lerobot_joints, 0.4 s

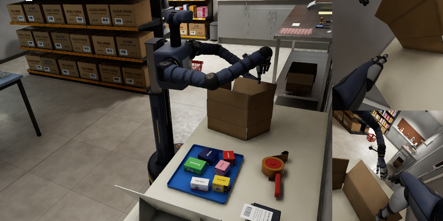R joints 90 20 -65 62 112 -88 -53, 589 -34 1097, -1 8 -100, -15 99 8, 96, tips 15 -12 123, 21 106 124, 4 106 125, -12 107 122, -27 101 104. L joints 44 67 -60 118 54 -36 20, 515 210 872, 20 -15 -97, -79 56 -24, 29, tips 56 -104 74, 27 -143 97, 4 -153 102, -18 -145 97, -40 -122 85. Torso joints 663. Base. Camera 777 -1628 1786, -40 77 -49, 91 42 -9
{"right_j1.pos": 89.9, "right_j2.pos": 19.8, "right_j3.pos": -65.0, "right_j4.pos": 61.7, "right_j5.pos": 112.4, "right_j6.pos": -87.8, "right_j7.pos": -52.7, "right_grip.pos": 100, "right_thumb_x.pos": 15.3, "right_thumb_y.pos": -12.5, "right_thumb_z.pos": 122.9, "right_index_x.pos": 21.1, "right_index_y.pos": 105.8, "right_index_z.pos": 124.2, "right_middle_x.pos": 4.1, "right_middle_y.pos": 106.0, "right_middle_z.pos": 125.3, "right_ring_x.pos": -12.2, "right_ring_y.pos": 107.1, "right_ring_z.pos": 121.9, "right_little_x.pos": -27.1, "right_little_y.pos": 101.2, "right_little_z.pos": 103.9, "left_j1.pos": 43.9, "left_j2.pos": 66.8, "left_j3.pos": -60.2, "left_j4.pos": 117.7, "left_j5.pos": 54.0, "left_j6.pos": -36.3, "left_j7.pos": 19.8, "left_grip.pos": 30, "left_thumb_x.pos": 56.0, "left_thumb_y.pos": -103.9, "left_thumb_z.pos": 74.2, "left_index_x.pos": 27.2, "left_index_y.pos": -143.1, "left_index_z.pos": 97.2, "left_middle_x.pos": 4.4, "left_middle_y.pos": -153.1, "left_middle_z.pos": 101.8, "left_ring_x.pos": -18.1, "left_ring_y.pos": -144.8, "left_ring_z.pos": 97.5, "left_little_x.pos": -40.2, "left_little_y.pos": -122.4, "left_little_z.pos": 85.3, "t1.pos": 662.9, "forward.pos": 0.0, "left.pos": 0.0, "turn_left.pos": 0.0}

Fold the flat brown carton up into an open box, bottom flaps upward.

{"right_j1.pos": 92.3, "right_j2.pos": 18.6, "right_j3.pos": -64.0, "right_j4.pos": 59.4, "right_j5.pos": 112.8, "right_j6.pos": -90.0, "right_j7.pos": -52.1, "right_grip.pos": 100, "right_thumb_x.pos": 15.4, "right_thumb_y.pos": -12.5, "right_thumb_z.pos": 123.3, "right_index_x.pos": 21.0, "right_index_y.pos": 106.1, "right_index_z.pos": 124.3, "right_middle_x.pos": 4.1, "right_middle_y.pos": 105.4, "right_middle_z.pos": 125.6, "right_ring_x.pos": -12.1, "right_ring_y.pos": 106.3, "right_ring_z.pos": 121.4, "right_little_x.pos": -27.9, "right_little_y.pos": 104.4, "right_little_z.pos": 101.7, "left_j1.pos": 43.9, "left_j2.pos": 66.8, "left_j3.pos": -60.2, "left_j4.pos": 117.7, "left_j5.pos": 54.0, "left_j6.pos": -36.3, "left_j7.pos": 19.8, "left_grip.pos": 30, "left_thumb_x.pos": 55.1, "left_thumb_y.pos": -104.0, "left_thumb_z.pos": 74.1, "left_index_x.pos": 27.2, "left_index_y.pos": -142.9, "left_index_z.pos": 96.4, "left_middle_x.pos": 3.8, "left_middle_y.pos": -153.1, "left_middle_z.pos": 102.0, "left_ring_x.pos": -17.4, "left_ring_y.pos": -144.6, "left_ring_z.pos": 97.6, "left_little_x.pos": -39.9, "left_little_y.pos": -122.3, "left_little_z.pos": 85.4, "t1.pos": 662.9, "forward.pos": -0.1, "left.pos": 0.0, "turn_left.pos": 0.0}
